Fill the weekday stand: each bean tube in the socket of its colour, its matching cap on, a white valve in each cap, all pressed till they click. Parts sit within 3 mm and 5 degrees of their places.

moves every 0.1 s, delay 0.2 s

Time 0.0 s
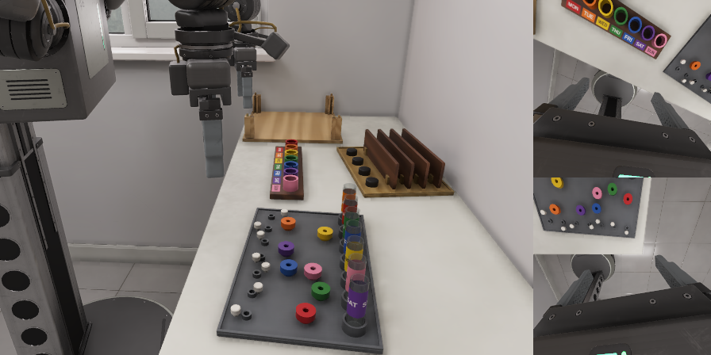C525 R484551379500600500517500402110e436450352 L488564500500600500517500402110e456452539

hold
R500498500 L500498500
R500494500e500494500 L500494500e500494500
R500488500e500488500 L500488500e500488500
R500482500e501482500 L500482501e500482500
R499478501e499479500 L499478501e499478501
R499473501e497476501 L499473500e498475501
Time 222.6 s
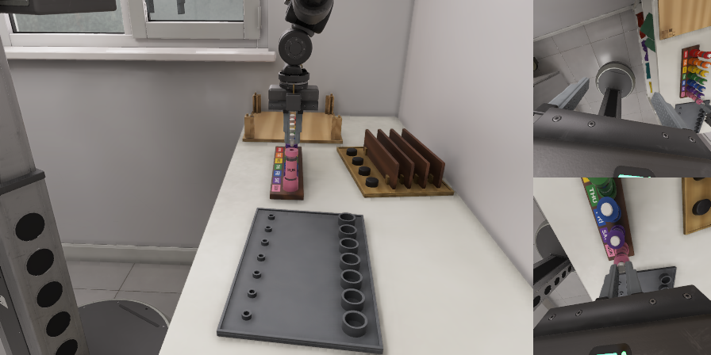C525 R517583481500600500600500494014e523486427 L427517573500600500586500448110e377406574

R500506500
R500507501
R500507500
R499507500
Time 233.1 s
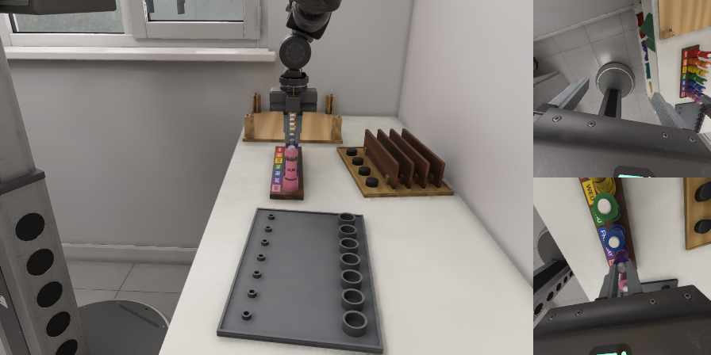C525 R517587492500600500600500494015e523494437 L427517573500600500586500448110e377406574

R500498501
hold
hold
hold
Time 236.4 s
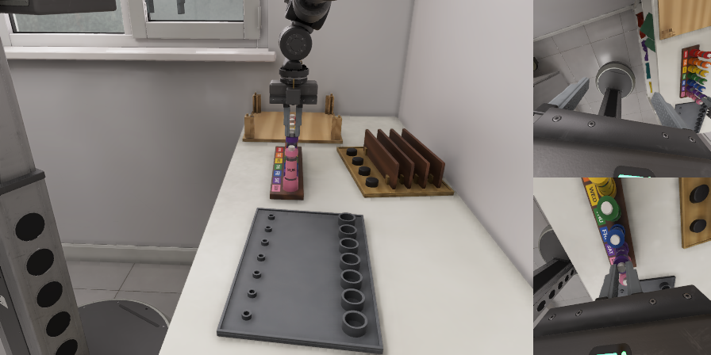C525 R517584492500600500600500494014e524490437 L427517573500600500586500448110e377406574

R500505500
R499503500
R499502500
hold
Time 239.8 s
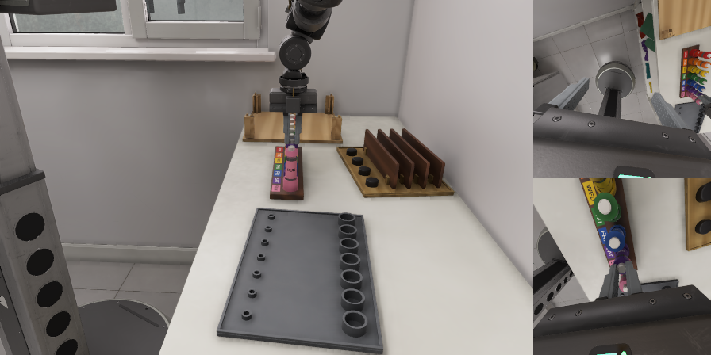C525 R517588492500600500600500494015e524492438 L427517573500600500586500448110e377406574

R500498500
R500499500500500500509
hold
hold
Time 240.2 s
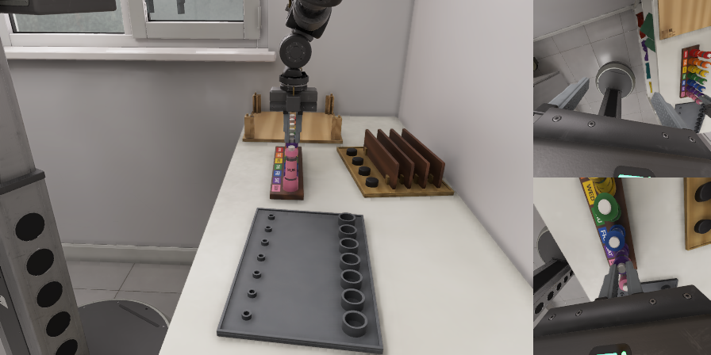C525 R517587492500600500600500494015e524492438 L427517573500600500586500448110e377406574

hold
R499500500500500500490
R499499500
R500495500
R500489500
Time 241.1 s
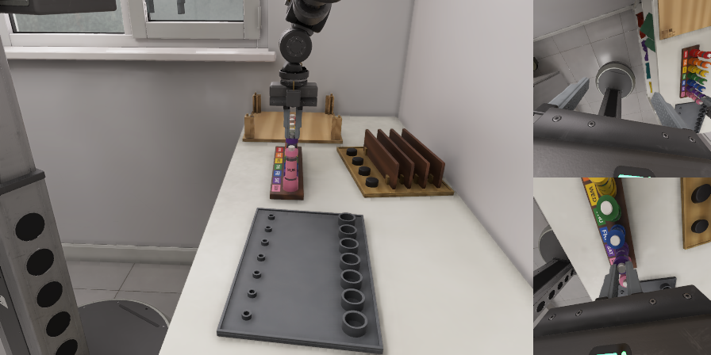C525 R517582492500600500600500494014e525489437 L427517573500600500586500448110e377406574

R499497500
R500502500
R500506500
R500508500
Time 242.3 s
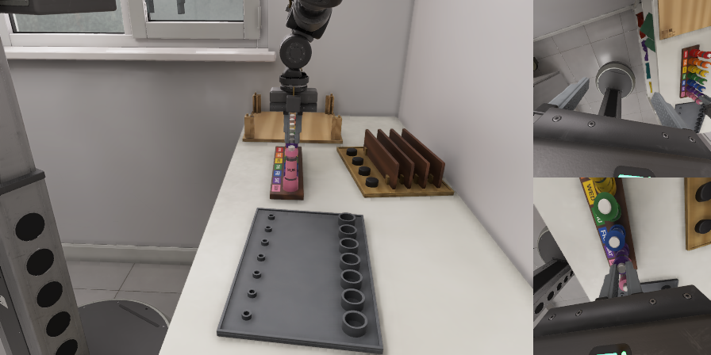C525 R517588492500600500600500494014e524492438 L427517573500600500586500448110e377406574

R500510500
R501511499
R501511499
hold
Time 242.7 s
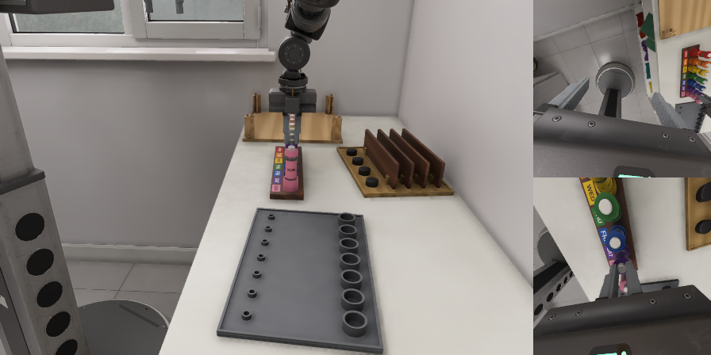C525 R517588492500600500600500494014e524493438 L426517573500600500586500448110e377406574

hold
R500506499
R500501499499500500515
R501501500
R501501500500500500500
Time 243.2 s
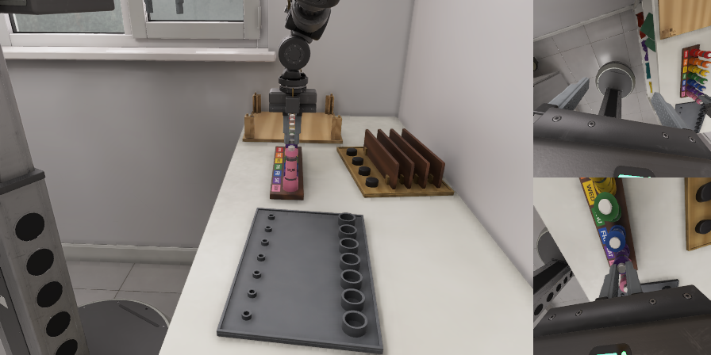C525 R517588492500600500600500494014e524493438 L427517573500600500586500448110e377406574

hold
R499499500
R499493500
R499485500500500500540
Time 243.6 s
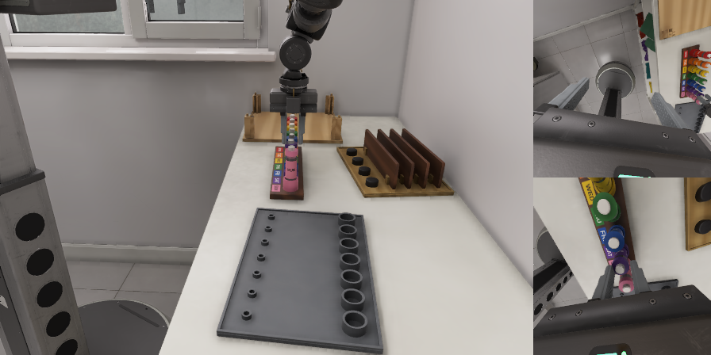C525 R517588492500600500600500494029e524493438 L427517573500600500586500448110e377406574

R494474500500500500540
R485467498500500500527e504483497
R470470496e504483501
R457479495e505486507
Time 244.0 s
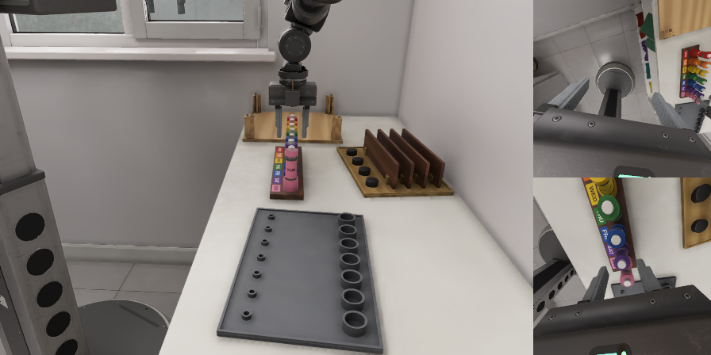C525 R516580492500600500600500494065e525488436 L427517573500600500586500448110e377406574

R453487495e505491514
R459491495e504495517
R472494497e503497515
R483497499e502498511
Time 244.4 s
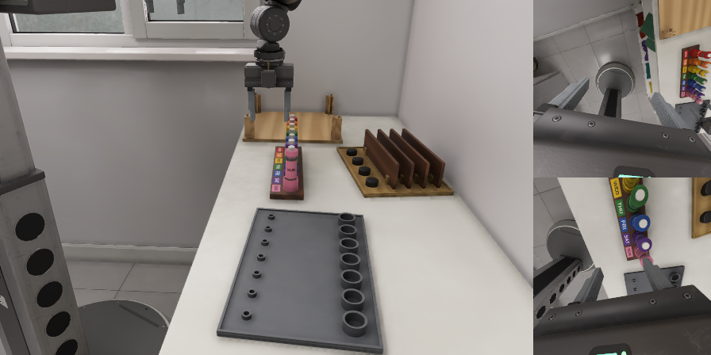C525 R499572490501600500600499494070e527484441 L427517573500600500586500448110e377406574

R492499499
hold
hold
hold
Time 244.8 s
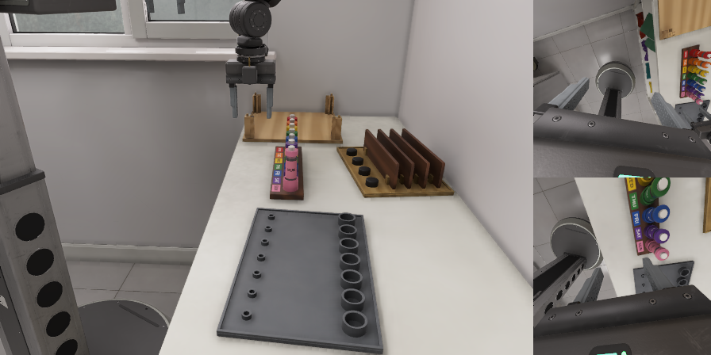C525 R493570489500600500600500494070e527483444 L427517573500600500586500448110e377406574

hold
hold
hold
hold
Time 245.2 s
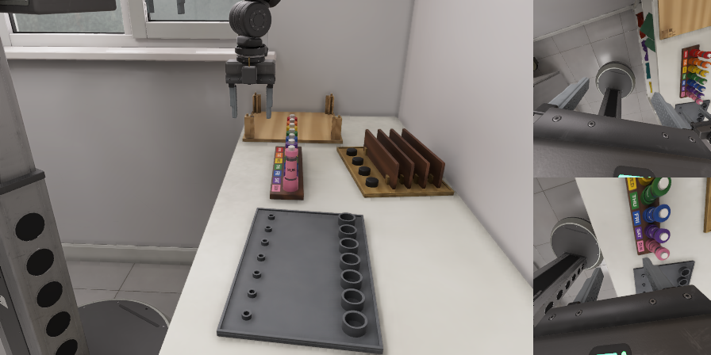C525 R493570489500600500600500494070e527483444 L427517573500600500585500448110e377406574

hold
hold
hold
hold
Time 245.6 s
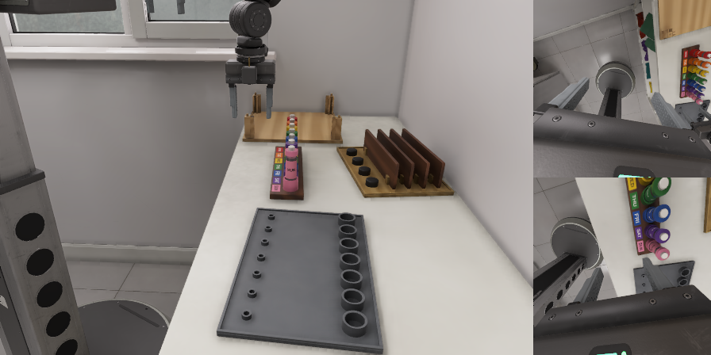C525 R493570489500600500600500494070e527483444 L427517573500600500586500448110e377406574

done
